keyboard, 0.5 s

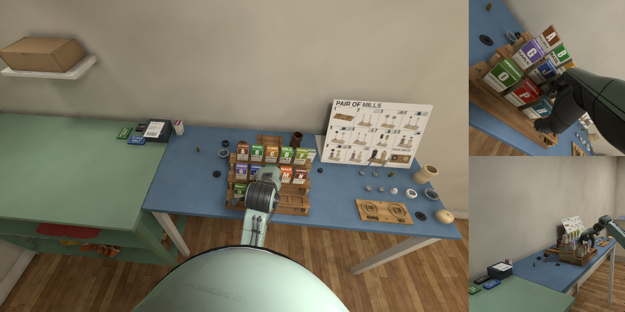R 136 686 400, 32 94 8, 11 -12 99, 42, tips 20 14 149, 19 98 150, 8 52 89, -13 49 80. Base. Head 5 50. Camera 808, 0 77 64, 100 0 0

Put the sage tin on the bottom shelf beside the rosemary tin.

> d9 r71 s5 e2 j1 x1 index 0 -1 0
